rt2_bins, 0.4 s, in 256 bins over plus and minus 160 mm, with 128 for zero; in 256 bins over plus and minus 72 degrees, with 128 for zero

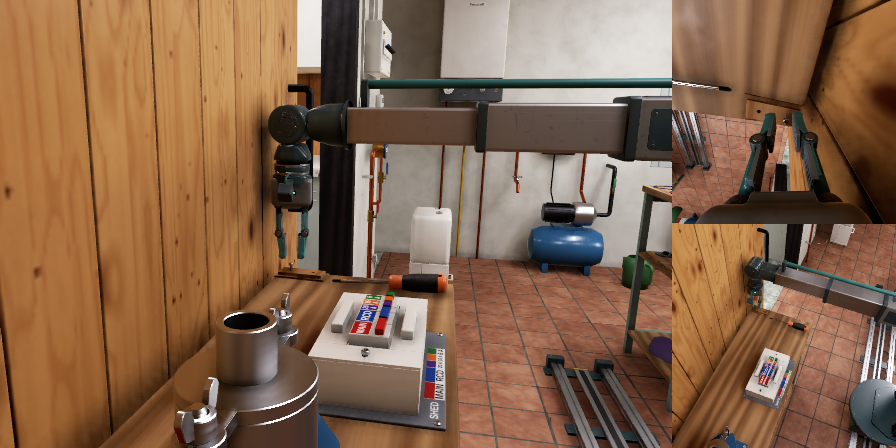R 899 -11 54, 0 0 -100, 98 20 0, 21. Camera 629 918 309, 19 -96 -21, -98 -20 2

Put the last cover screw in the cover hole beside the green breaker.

0 130 125 128 129 128 129 198
